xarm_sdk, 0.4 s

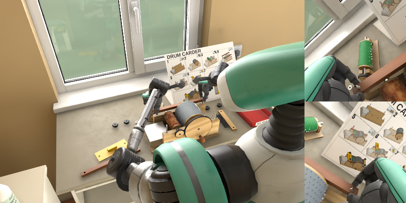R 603 -168 976, 0 -1 -100, 100 -4 0, 4, tips 15 35 124, 15 62 125, 7 45 63, -10 42 56, -22 42 51. L 605 77 974, 0 1 -100, -100 1 1, 4, tips 15 -33 124, 17 -60 126, 7 -45 62, -10 -43 56, -22 -41 51. Base. Camera -215 330 1655, 77 -23 -59, -32 -95 -5
right.set_servo_cartesian([603.0, -168.4, 976.5, -179.9, 0.5, 88.0])
right.set_gripper_position(34)
right.move_thumb(14.6, 35.0, 124.0)
right.move_index(15.3, 62.2, 125.2)
right.move_middle(6.9, 45.4, 62.8)
right.move_ring(-10.0, 42.2, 56.1)
right.move_little(-21.9, 42.0, 51.1)
left.set_servo_cartesian([604.6, 76.9, 974.3, 179.7, 0.8, -90.5])
left.set_gripper_position(40)
left.move_thumb(15.4, -33.2, 124.3)
left.move_index(16.9, -60.2, 125.9)
left.move_middle(6.7, -45.0, 62.3)
left.move_ring(-10.1, -43.3, 55.5)
left.move_little(-21.9, -41.5, 50.9)
base.move(0.0, 0.0, 0.0)

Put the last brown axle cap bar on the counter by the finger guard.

right.set_servo_cartesian([603.3, -167.6, 986.3, -179.9, 0.5, 88.0])
right.set_gripper_position(0)
right.move_thumb(16.9, 53.0, 116.6)
right.move_index(18.6, 42.8, 118.2)
right.move_middle(6.9, 45.4, 62.7)
right.move_ring(-10.4, 41.7, 56.6)
right.move_little(-21.5, 42.1, 51.3)
left.set_servo_cartesian([605.1, 75.5, 984.4, 179.7, 0.8, -90.6])
left.set_gripper_position(0)
left.move_thumb(17.5, -53.1, 117.3)
left.move_index(19.2, -38.5, 117.2)
left.move_middle(6.7, -45.0, 62.2)
left.move_ring(-10.2, -43.6, 55.3)
left.move_little(-21.1, -40.6, 51.5)
